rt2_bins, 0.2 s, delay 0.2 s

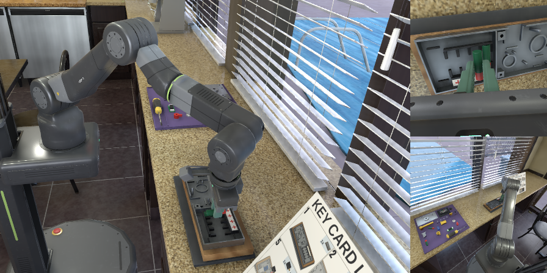R 473 -517 947, 0 24 -97, 2 97 24, 12. Base. Camera 261 -1140 1544, 23 83 -51, 97 -24 5

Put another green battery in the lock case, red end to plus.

0 128 128 128 128 128 128 254 128 128 128
